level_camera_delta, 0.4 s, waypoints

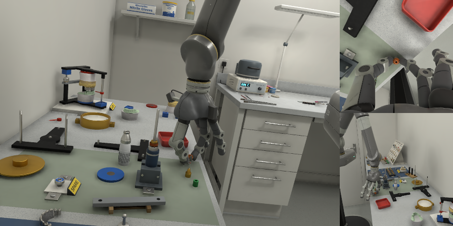R 95 293 689, 5 100 5, 75 -7 66, 14, tips 0 -21 176, 30 100 174, 0 17 178, -30 100 174. Camera 1181, 4 26 96, 99 -13 0

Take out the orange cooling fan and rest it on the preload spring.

R500500500500500500508t500495500i500498501m500505500r500498501
